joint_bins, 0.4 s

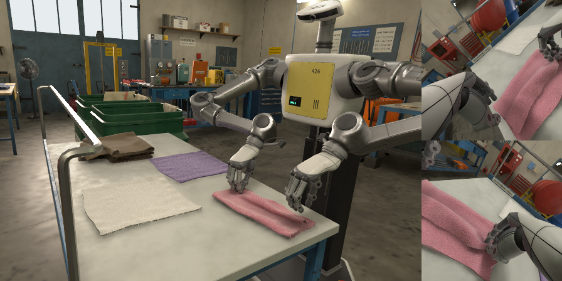R joints 64 22 -93 119 22 -94 108, 496 76 833, 2 0 -100, 100 10 2, 0, tips 18 49 132, 27 64 136, 7 63 135, -11 56 131. L joints 39 89 -76 139 17 -48 81, 489 319 887, 3 -1 -100, -98 19 -3, 30, tips 15 -28 134, 25 -74 136, 7 -74 135, -11 -74 131. Torso joints 719. Base. Camera 1075 747 1236, -53 -80 -26, -84 54 4

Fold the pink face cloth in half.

128 128 128 128 128 128 128 0 128 128 128 128 128 128 128 128 128 128 128 128 126 123 129 130 123 118 136 103 127 134 128 128 122 128 128 122 128 128 122 128 128 128 128 128
